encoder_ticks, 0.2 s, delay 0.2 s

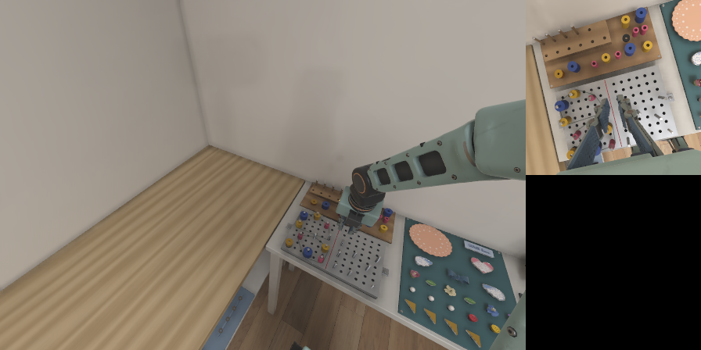R joints -14 19 16 122 -25 27 43, 452 194 87, 26 3 -96, 11 -99 0, 20. Torso joints 309. Base. Camera -13 185 647, 60 45 -66, 60 -80 0
1887,2267,2227,3441,1769,2350,2538,20,309,0,0,2048

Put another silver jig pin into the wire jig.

1889,2380,2233,3230,1786,2451,2486,20,309,0,0,2048
